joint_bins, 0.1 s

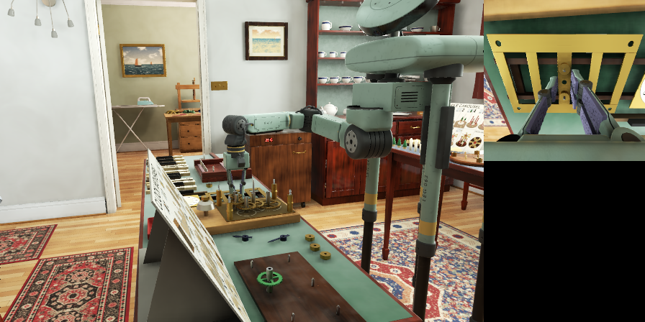R joints 92 95 -86 117 -84 91 -65, 587 -243 31, -1 0 -100, 100 0 -1, 22. Torso joints 617. Base. Camera 865 943 415, -24 -95 -22, -97 25 -2

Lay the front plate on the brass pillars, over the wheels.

128 132 134 127 134 132 128 19 128 128 128 128
